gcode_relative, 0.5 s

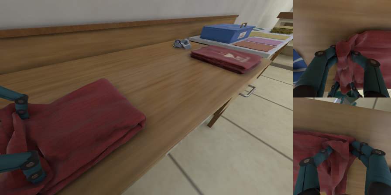R 204 221 823, 4 -7 -100, -73 68 -8, 48, tips 0 -33 145, 12 32 146, -12 32 147. L 343 347 839, 3 -6 -100, 58 -81 7, 4, tips 0 21 144, 12 -1 145, -12 0 145. Base. Head 0 42. Camera 192 0 1051, 74 0 -67, 0 -100 0

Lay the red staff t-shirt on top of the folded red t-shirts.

T1 G91 G1 X0.1 Y-0.3 Z-0.4 A0.2 B-0.3 C0.0 S32.6
T1 M100 (thumb) 0.0 7.2 -0.9
T1 M100 (index) 0.0 -9.4 0.1
T1 M100 (middle) 0.0 -9.3 0.2
T2 G91 G1 X0.0 Y0.0 Z0.0 A0.0 B0.0 C0.0 S0.0
